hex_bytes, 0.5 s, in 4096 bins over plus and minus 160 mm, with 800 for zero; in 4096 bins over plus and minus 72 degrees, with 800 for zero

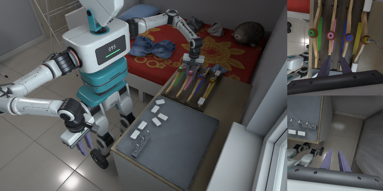R -252 744 430, 0 100 0, -52 0 -85, 26. L 302 854 1037, 1 100 0, 96 -1 -29, 34. Base. Camera 1772, -1 70 71, 100 2 0

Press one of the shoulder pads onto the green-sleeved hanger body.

800800800800800800CBC4F9538960800804A40ACE800800800
